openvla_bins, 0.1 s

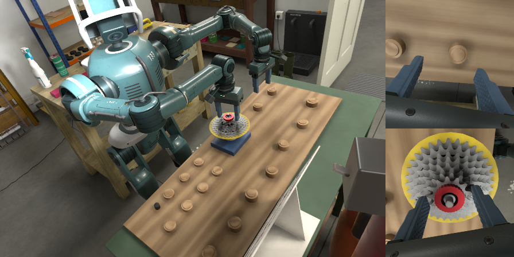R 132 -48 990, 18 74 65, -86 -21 46, 59. L 295 -183 1131, 18 74 64, -72 54 -43, 71. Base. Camera 774, -17 -74 -65

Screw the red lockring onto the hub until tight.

128 128 128 128 128 128 71 128 128 128 128 128 128 165 128 128 128
